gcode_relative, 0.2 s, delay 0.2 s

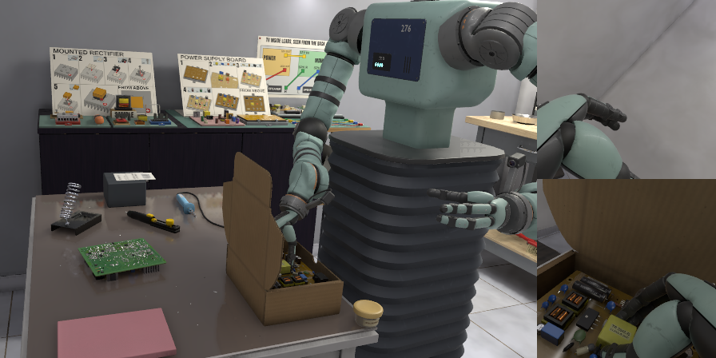R 396 118 64, 4 46 -88, 100 -7 1, 24, tips 12 18 104, 16 54 105, 4 55 104. L 324 443 300, 82 -56 6, -56 -83 -2, 81, tips 13 10 103, 18 -89 104, 3 -89 105. Base. Camera 869 954 513, -44 -86 -27, -89 44 7

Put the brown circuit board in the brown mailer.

T1 G91 G1 X-0.4 Y-0.7 Z-10.7 A0.0 B0.0 C0.0 S8.9
